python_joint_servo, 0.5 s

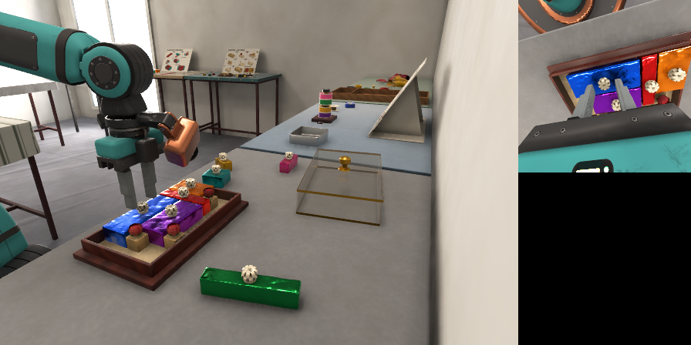R joints -24 -27 132 0 75 20, 345 125 874, 0 0 -100, -7 100 0, 38. Camera 807 -220 1137, -47 79 -38, 86 51 -1
arm.servo_j([-0.415, -0.478, 2.298, -0.003, 1.318, 0.350])
arm.gripper.move(0.038)

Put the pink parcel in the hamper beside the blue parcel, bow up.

arm.servo_j([-0.594, -0.385, 2.166, -0.003, 1.358, 0.520])
